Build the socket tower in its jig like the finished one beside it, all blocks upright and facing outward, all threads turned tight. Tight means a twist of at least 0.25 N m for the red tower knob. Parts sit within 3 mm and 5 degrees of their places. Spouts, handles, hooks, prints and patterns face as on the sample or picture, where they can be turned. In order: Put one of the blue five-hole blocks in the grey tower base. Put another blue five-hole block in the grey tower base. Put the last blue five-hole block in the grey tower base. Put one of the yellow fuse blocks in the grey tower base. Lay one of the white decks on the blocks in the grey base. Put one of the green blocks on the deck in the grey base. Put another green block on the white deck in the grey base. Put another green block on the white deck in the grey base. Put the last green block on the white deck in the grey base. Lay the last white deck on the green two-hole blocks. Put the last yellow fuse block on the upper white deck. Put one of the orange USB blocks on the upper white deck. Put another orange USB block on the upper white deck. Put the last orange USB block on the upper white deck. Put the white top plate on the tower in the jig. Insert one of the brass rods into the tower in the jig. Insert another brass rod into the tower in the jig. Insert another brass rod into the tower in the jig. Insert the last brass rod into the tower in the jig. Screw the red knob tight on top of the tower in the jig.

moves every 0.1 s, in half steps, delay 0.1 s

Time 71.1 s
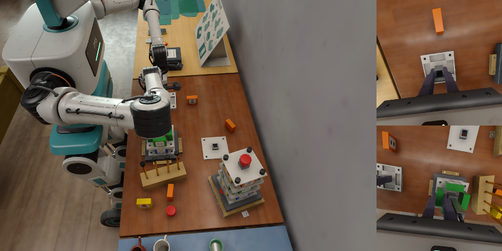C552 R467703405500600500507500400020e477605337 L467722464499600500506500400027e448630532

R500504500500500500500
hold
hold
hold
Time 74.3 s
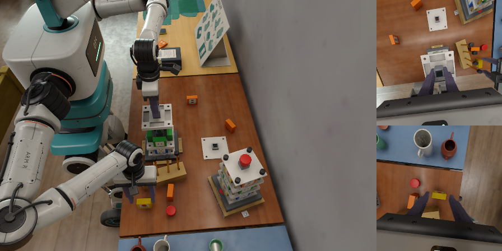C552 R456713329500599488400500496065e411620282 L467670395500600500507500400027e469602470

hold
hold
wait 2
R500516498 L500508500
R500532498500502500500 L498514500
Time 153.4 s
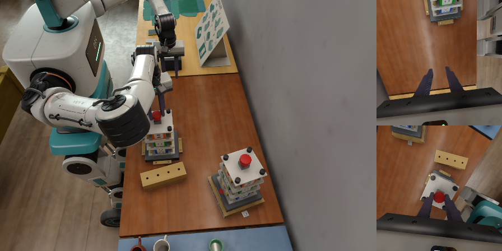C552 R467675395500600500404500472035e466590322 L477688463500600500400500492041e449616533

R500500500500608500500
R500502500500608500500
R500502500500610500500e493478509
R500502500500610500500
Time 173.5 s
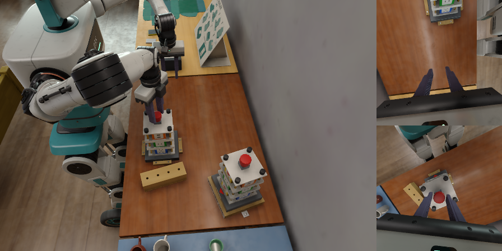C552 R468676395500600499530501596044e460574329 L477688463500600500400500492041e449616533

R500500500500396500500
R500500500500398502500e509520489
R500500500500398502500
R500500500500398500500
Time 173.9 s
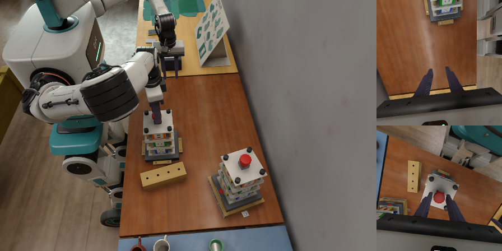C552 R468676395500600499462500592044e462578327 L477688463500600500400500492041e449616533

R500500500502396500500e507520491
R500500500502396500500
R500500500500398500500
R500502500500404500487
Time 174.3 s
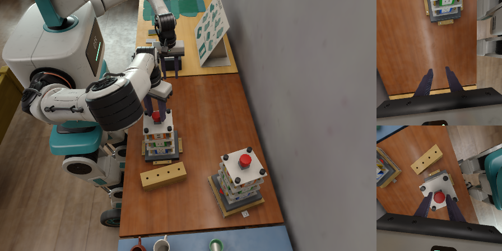C552 R468676395500600500408500538044e464583325 L477688463500600500400500492041e449615533

R500500500500440500500
hold
R500500500500498500500
R500500500500508500500
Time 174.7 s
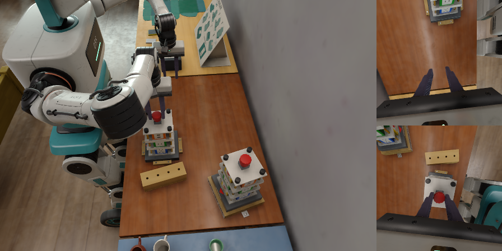C552 R467676395500600500400500493035e465586324 L477688463500600500400500492041e449615533

R500500500500546500500e495486508
R500500500500586500500
R500500500500604500500
R500500500500608500500e491476511
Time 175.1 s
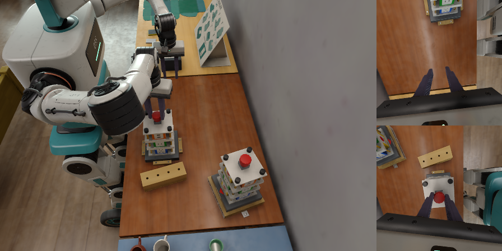C552 R467676395500600500403500526035e464584324 L477688463500600500400500492041e449615533

R500502500500610500500
R500500500500612500500
R500500500500612500500e491474515
R500500500500612500500
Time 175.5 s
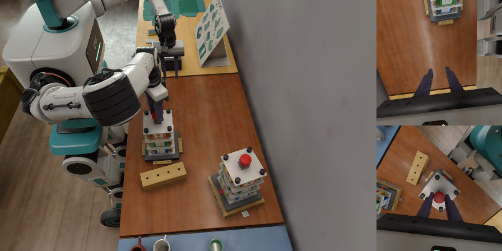C552 R468676395500600500450500587036e463579326 L477688463500600500400500492041e449616533

R500500500498614500500
R500500500498612500500
R500500500500612500500e484468519
R500500500500612498500
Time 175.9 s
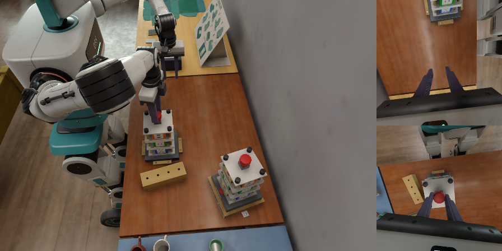C552 R468676395500600499538501593036e460572331 L477688463500600500400500492041e449615533

R500500500500612498500
R500500500500612500500
R500500500500612500505
R500500500498606500500e479464534
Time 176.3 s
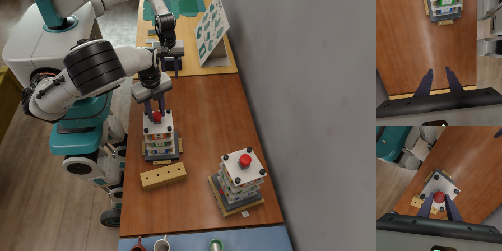C552 R468676395500600500589500545036e457567334 L477688463500600500400500492041e449615533

R500500500500568500500
hold
R500500500500508500500
R500500500
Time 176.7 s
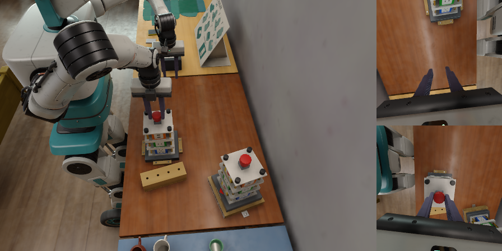C552 R468676395500600500600500499035e454562338 L477688463500600500400500492041e449616533

hold
hold
R500500500500504500514
hold
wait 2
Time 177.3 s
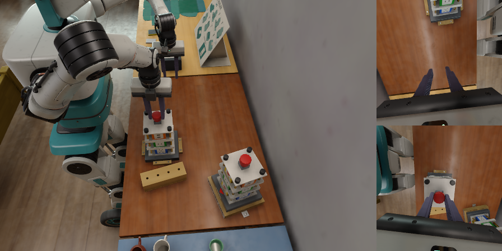C552 R468676395500600500600500498035e454562338 L477688463500600500400500492041e449615533

hold
hold
R500488500
R500468498
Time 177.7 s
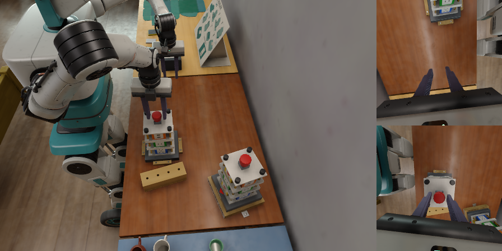C552 R467676395500600499600500496049e454562338 L477688463500600500400500492041e449616533

R502452482
R504444456
R506448432
R507456418e452526404
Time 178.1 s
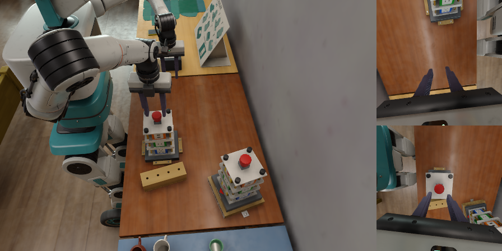C552 R468665389500600500600500496049e448561329 L477688464500600500400500492041e449616533

R507468418e464552401
R506482426e476566410
R505496440e488564433
R503510460e498552456
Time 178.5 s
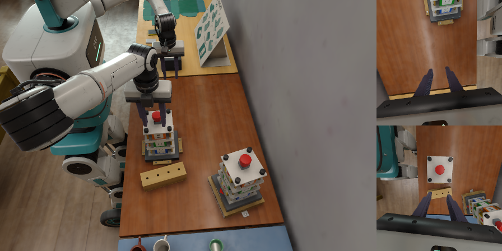C552 R469659372500600501600500496049e439571308 L477688463500600500400500492041e449616533

R502514478e504538476
R501508492e507522491
R502502498e506510497
hold
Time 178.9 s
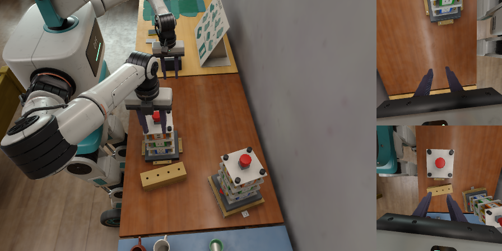C552 R470661368500600500600500496049e439580301 L477688463500600500400500492041e449616533

R500502500
hold
R500500500
hold
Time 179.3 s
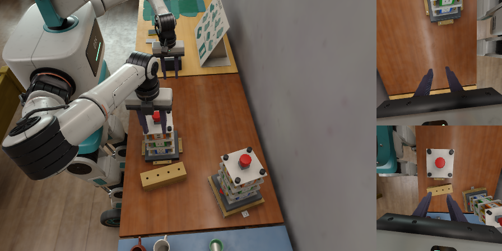C552 R470661368500600500600500496049e439580301 L477688463500600500400500492041e449615533

hold
hold
hold
hold
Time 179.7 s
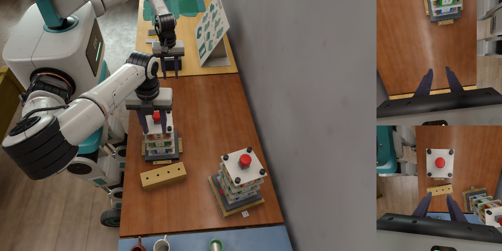C552 R470661368500600500600500496049e439580301 L477688463500600500400500492041e449615533

hold
hold
hold
hold
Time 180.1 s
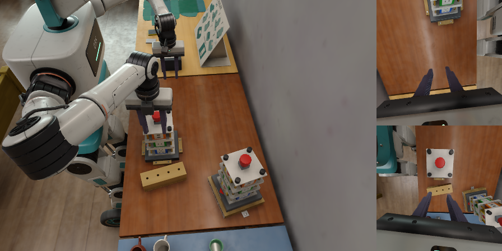C552 R470661368500600500600500496049e439580301 L477688463500600500400500492041e449615533

done
